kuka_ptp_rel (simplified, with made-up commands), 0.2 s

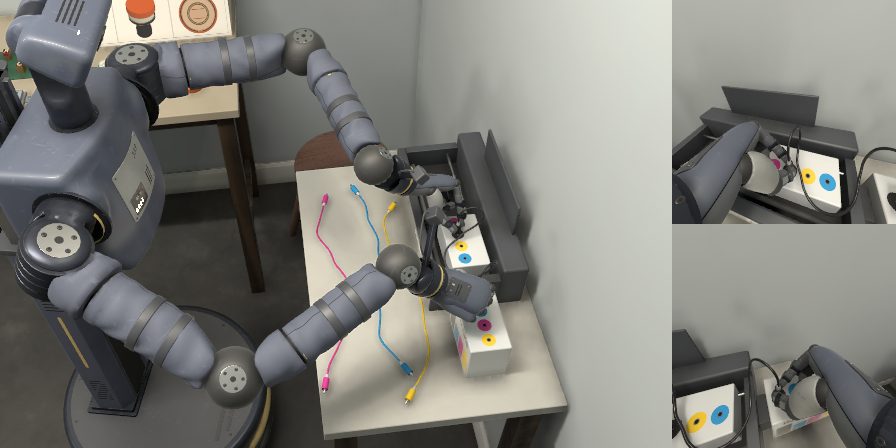R joints 64 22 -56 74 36 -60 79, 739 -75 120, 22 52 -83, 92 -39 1, 1, tips 16 35 124, 16 57 125, 7 45 64, -10 43 57, -22 42 52. L joints 88 24 -99 86 38 -72 133, 701 84 122, 43 -34 -84, -68 -73 -5, 0, tips 16 -36 124, 16 -58 126, 6 -44 64, -10 -42 57, -22 -42 51. Torso joints 599. Base. Camera 595 -853 1190, -9 65 -76, 99 10 -3

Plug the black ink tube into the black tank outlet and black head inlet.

R: PTP_REL {A1 -0.22, A2 -0.12, A3 -0.05, A4 -0.37, A5 -0.12, A6 0.39, A7 -0.08}
R: GRIP(0.0)
R: SET_thumb({thumb_x -0.5, thumb_y 3.2, thumb_z -1.1})
R: SET_index({index_x 0.3, index_y -3.1, index_z -1.0})
R: SET_ring({ring_x 0.0, ring_y 0.9, ring_z -0.6})
L: PTP_REL {A1 -0.29, A2 -0.05, A3 -0.06, A4 -0.25, A5 -0.22, A6 0.24, A7 0.05}
L: SET_thumb({thumb_x -0.3, thumb_y -3.6, thumb_z -1.9})
L: SET_index({index_x 0.0, index_y 3.2, index_z -1.7})
L: SET_middle({middle_x 0.0, middle_y -1.0, middle_z -0.6})
